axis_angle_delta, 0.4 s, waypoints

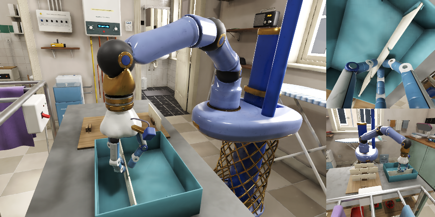R 591 322 65, -2 1 -100, 100 -1 -2, 11, tips 0 -16 146, 10 7 146, -11 7 146. Base. Camera 635 708 353, -32 -88 -34, -94 33 3

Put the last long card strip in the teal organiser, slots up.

position: -0.6 -2.7 5.0; gripper: 3.6; thumb: 0.0 -0.9 0.0; index: 1.2 0.6 0.1; middle: -1.2 0.6 0.1
base: 0.0 0.0 0.0
